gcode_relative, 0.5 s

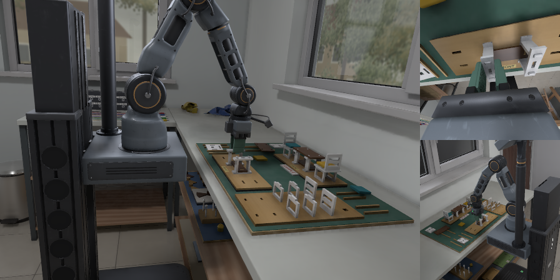R 377 37 85, -1 0 -100, 1 -100 0, 20. Base. Camera 49 -905 372, 23 94 -26, 97 -22 6

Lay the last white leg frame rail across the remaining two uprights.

G91 G1 X-1.0 Y0.7 Z-7.8 A0.2 B-0.3 C0.0 S0.0
